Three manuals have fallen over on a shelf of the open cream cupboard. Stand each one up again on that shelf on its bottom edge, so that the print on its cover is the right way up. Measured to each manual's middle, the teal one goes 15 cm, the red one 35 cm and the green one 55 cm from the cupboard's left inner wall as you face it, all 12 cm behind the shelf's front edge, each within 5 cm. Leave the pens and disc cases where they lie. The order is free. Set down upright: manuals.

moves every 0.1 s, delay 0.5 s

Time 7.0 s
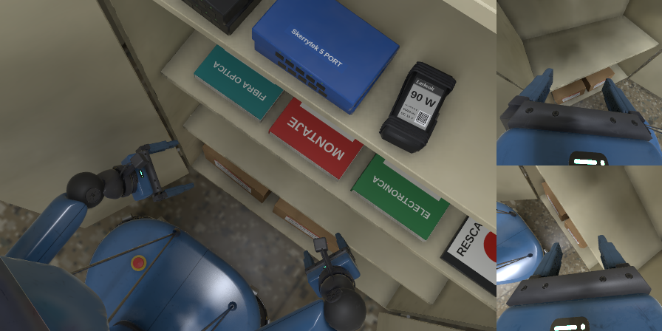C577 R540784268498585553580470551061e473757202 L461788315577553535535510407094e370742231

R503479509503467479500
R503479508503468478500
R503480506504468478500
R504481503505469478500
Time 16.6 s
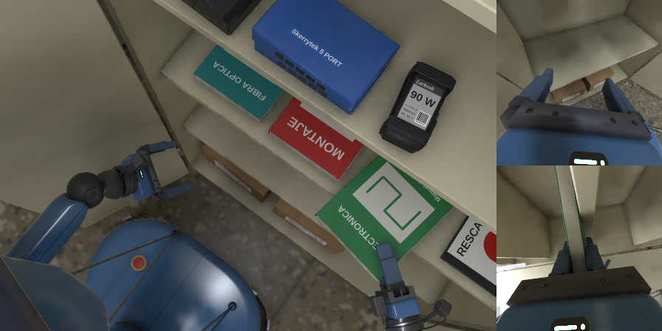C577 R561748266477501597499600499026e495758209 L461789315577553535535510407094e369742231

R502460509492510516500
R505463511492511517500
R507465513492511517500
R507468513493512518500
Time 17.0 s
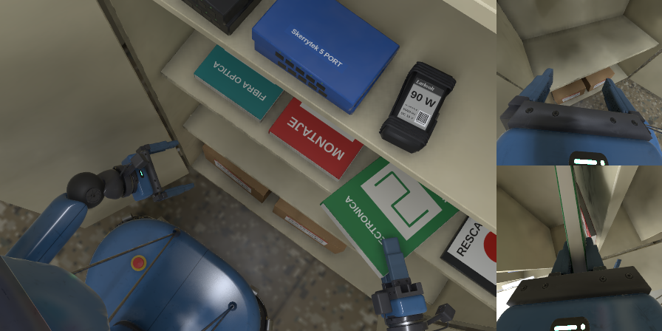C577 R561734268485510598485598488026e495758209 L461789315577553535535510407094e369742231

R508470513494513519500
R509473512495513519500
R509476511496514519500
R509480510497515519500
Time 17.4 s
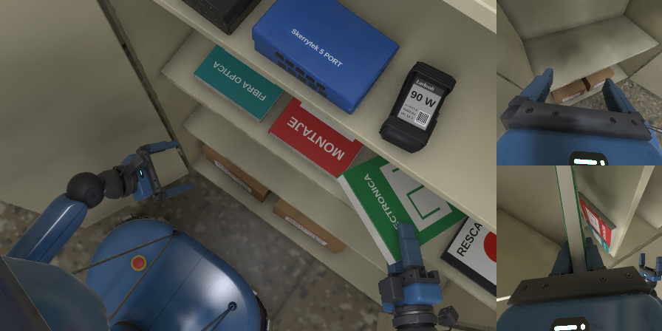C577 R562718272497525597459588477026e502757210 L461789315577553535535510407094e369742231

R509483509498515519500
R509486508499515519500
R510489507500516519500
R510493506501516518500
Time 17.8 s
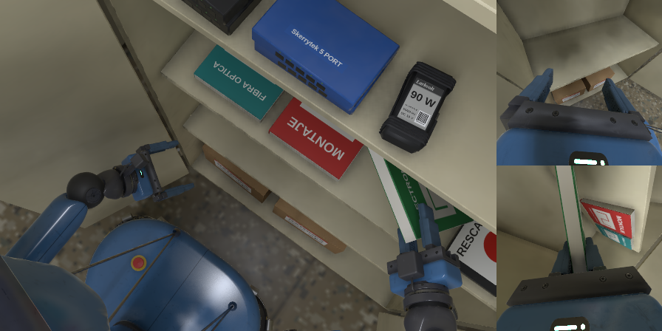C577 R566706278507537593430568478026e518752214 L461789315577553535535510407094e369742231

R509496506502517518500
R508499505504517518500
R508500505505517517500
R508503505504515514500
